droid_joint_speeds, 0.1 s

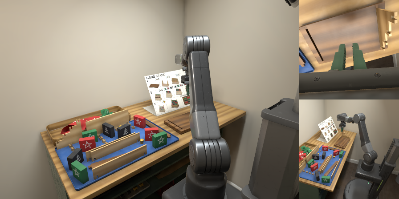R joints 36 46 53 0 81 -21, 525 -421 191, 1 0 -100, -25 -97 0, 13. Torso joints 403. Base. Camera -268 495 618, 75 -56 -36, -60 -80 -2

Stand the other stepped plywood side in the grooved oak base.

[-0.48, -0.27, 0.43, -0.02, -0.17, 0.99, 0.89, 0.000, 0.000, 0.000, 0.00]
